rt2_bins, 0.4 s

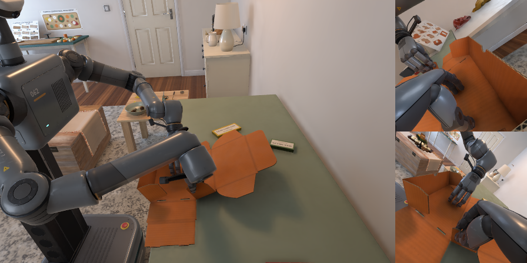R 595 -164 848, -1 6 -100, -15 99 7, 0, tips 17 39 123, 24 53 124, 6 53 124, -13 52 122. L 510 2 798, 1 -1 -100, -18 98 -1, 63, tips 18 -5 123, 27 -84 124, 6 -85 124, -16 -86 121. Base. Camera 674 -714 1406, -8 84 -53, 100 5 -6

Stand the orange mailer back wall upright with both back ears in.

0 109 129 121 122 128 113 255 128 128 128 128 128 128 128 128 128 128 128 128 128 128 128 128 128 128 94 128 128 128 128 128 128 128 128 128 128 128 128 128 128 128
